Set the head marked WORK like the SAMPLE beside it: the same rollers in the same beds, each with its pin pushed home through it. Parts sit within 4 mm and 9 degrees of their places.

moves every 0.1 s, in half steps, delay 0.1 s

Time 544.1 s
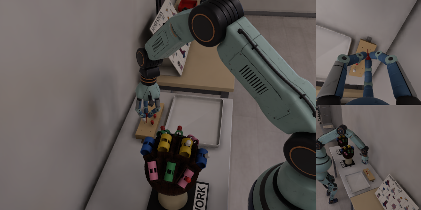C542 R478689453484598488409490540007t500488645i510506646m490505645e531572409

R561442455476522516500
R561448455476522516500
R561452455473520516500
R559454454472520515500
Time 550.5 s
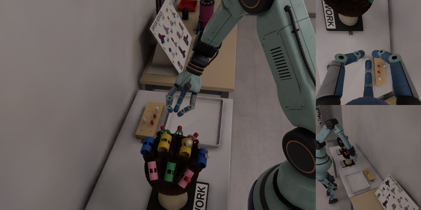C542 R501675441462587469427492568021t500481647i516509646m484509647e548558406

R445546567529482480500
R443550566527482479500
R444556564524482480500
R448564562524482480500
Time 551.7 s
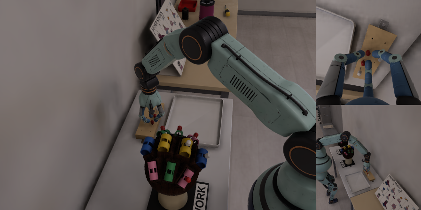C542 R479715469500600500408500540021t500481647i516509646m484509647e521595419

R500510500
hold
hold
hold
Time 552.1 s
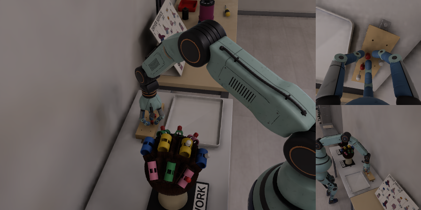C542 R479717470500600500408500540021t500481647i516509646m484509647e521596419

hold
R502500501t500505500i497498501m504497500
hold
R502502501t500505500i496498500m505497500
Rt500505500i495497500m504498500
Rt500506497i492496496m507496496
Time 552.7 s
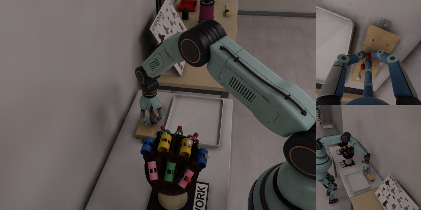C542 R479717470500600500408500540011t500487647i513507647m488507647e521596419

Rt500511493i485491490m515491490
R500500500t500514492i481489487m519489487
R500498500t500513493i483490489m517491489
R500488500t500515491i480489486m520489486
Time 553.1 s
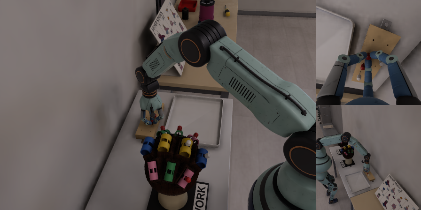C542 R479717470500600500408500540007t500488646i511506646m490505646e521596419

R500476500t500516491i479488486m521489486
R500458500501500498500
R498444496t500516491i478487485m521488485
R489440479504498498500
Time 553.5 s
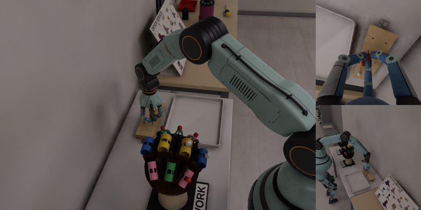C542 R479710470500600500408500540007t500489645i511506646m490505646e523590417

R481440462507496493500
R472440443511494490500
R468442426511494490500
R467444416512494488500
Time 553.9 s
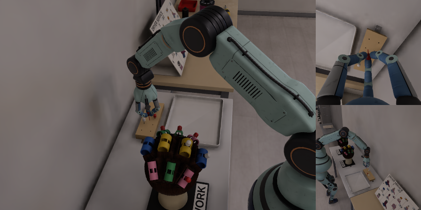C542 R473695458506600508407503536007t500489645i511506646m490505646e521579406

R470448411511492486500
R471452409512492484500
R474454409514492485500
R476456405514492485500
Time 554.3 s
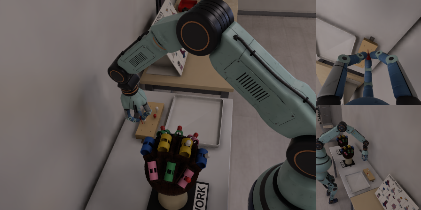C542 R467684438516597519405509531007t500489645i511506646m490505646e518570390

R481458406512492484500
R483460405513492482500
R486460404513492482500
R489460404512492481500
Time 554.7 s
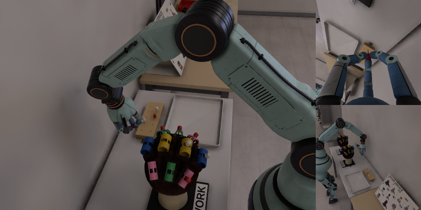C542 R464675420525592529405517527007t500489645i511506646m490505646e516566376

R493460401512492481500
R497462402513492482500
R501464404512492484500
R504464402511494483500
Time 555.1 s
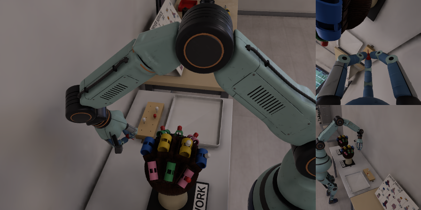C542 R463666399534585540406527523007t500489645i511506646m490505646e514565363

R507466401510494480500
R513468402509494482500
R517470405509496485500
R523472413508496486500
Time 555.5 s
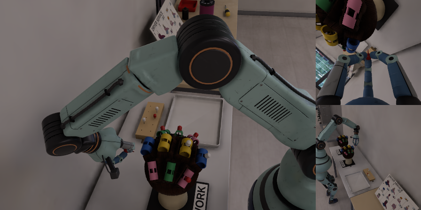C542 R466657375543575550410538521007t500489645i511506646m490505646e514565352

R525478421507496485500
R525482436505498489500m521489486
R526490450505498491500
R527500467504498493500
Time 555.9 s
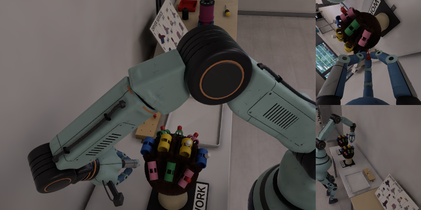C542 R471653361547570554412544520007t500489645i511506646m490505646e515565344

R526508485
R517510499
R510510506
hold
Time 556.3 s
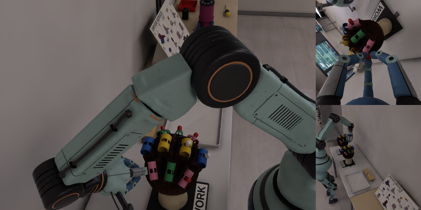C542 R476655359548568555413546520007t500489645i511506646m490505646e516564343

R501502503
R500502500501500498500
hold
R500500500
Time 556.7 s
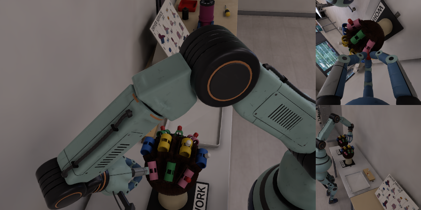C542 R476655359549567556414546520007t500489645i511506646m490505646e516564343

hold
hold
hold
R503508507499500502500
R509516512
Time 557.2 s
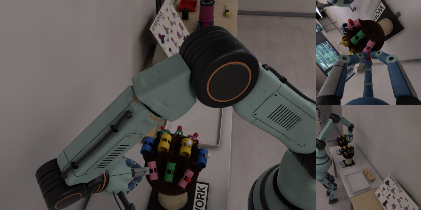C542 R476655359549567556414546520007t500489645i511506646m490505646e516564343

R513518517
R515518518
R514516516
R512514512
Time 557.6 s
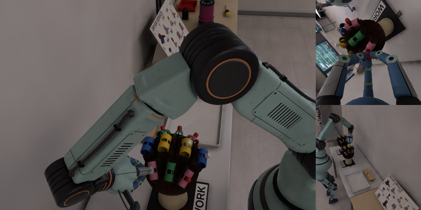C542 R479660363548568555413546520007t500489645i511506646m490505646e516563345

R510514511
R510514511
R510514514
R509512512
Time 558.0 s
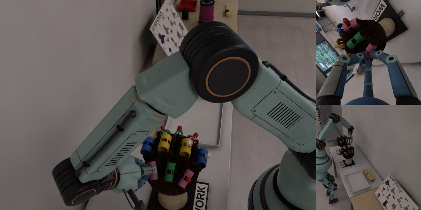C542 R481662365548568555413546520007t500489645i511506646m490505646e516563345

R507508507
hold
R502504504500500500500i478487484m522490486
R500500500t500517491
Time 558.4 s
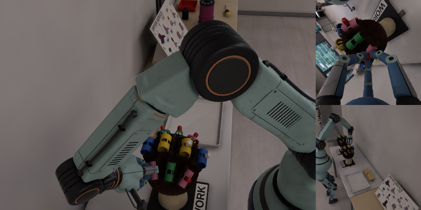C542 R481662365548568555413545520007t500488645i511506645m490505645e516563345

hold
hold
R498500499t500513493i483490489m517492490
R497498498t500504498i494496497m506497497
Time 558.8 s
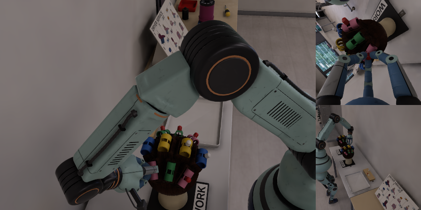C542 R481662365548568555413545520007t500488646i511506646m490505645e516563345

Rt500499500i501500500m499500500
Rt500497500i502502500m497501500
Rt500496499i503502499m497502499
R498498499
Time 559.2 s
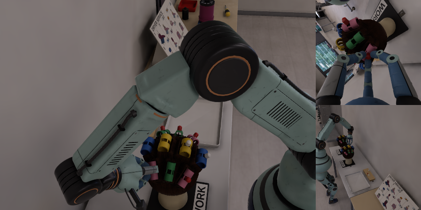C542 R481662365548568555413545520013t500485646i513507646m487506646e516563345

R494492494t500499500
R487484487t500499501i501501501m498502501
R478478486499500502500t500498501i501501501m498502501
R471474494497500505500i501501501m498502501
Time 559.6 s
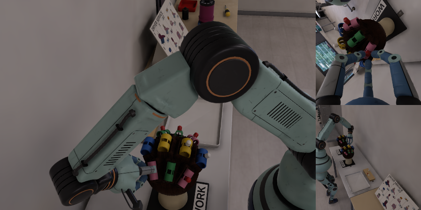C542 R477658362548569555413545520019t500482646i515509646m485509646e516563345

R464478516493500507500m498501501
R460486541492502509500
R455496569490504513500
R458506587487504518500
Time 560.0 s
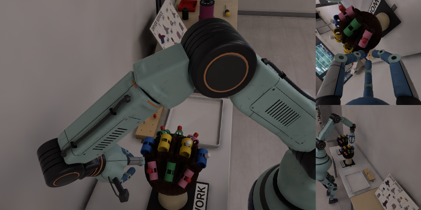C542 R469656371544575550410540519021t500481646i516509646m484509647e516563350

R463514597483502520500
R471520600483502520500
R478526604482504522500i501500500
R482530602482506522500
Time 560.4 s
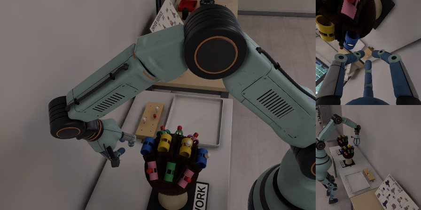C542 R462661395531588536405527517021t500481646i516509646m484509647e517562363

R487532600482506522500
R492534601480504521500
R498538602480504521500
R501542602480506521500
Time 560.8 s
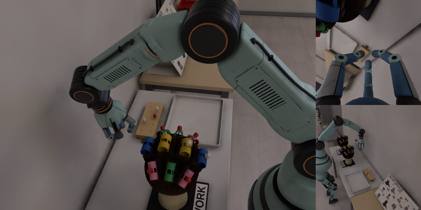C542 R460670417519596520403515519021t500481646i517509646m484509647e518564376

R502544600480506521500
R506544597483506520500
R510546598484506518500
R513550597483504516500
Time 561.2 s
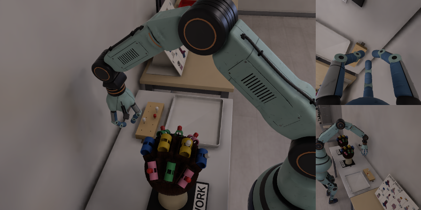C542 R461680438505600506403504522021t500481646i517509646m484509647e519569392

R515552594487502513500
R517554590492502509500
R519556587
R520558583
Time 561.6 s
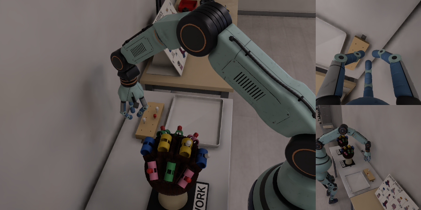C542 R464691456500600500403500523021t500481646i517509646m484509647e519581406

R521560576
R522560568
R520558552
R512552533
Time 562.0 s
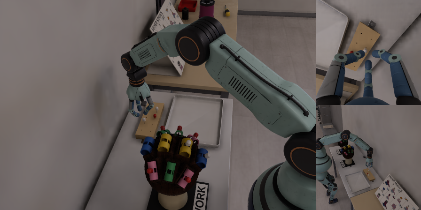C542 R469706472500600500403500523021t500481646i517509646m484509647e519594416

R507550516
R502546504
R500534500
R498520499
